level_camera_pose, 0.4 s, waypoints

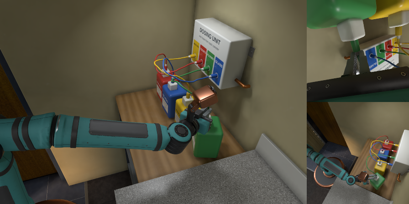R 208 546 639, 63 12 76, -77 0 64, 9. Camera 1630, -1 61 79, 100 2 0
R552636410563512576423500564009

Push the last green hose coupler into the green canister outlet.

R552637410563512576423500564029
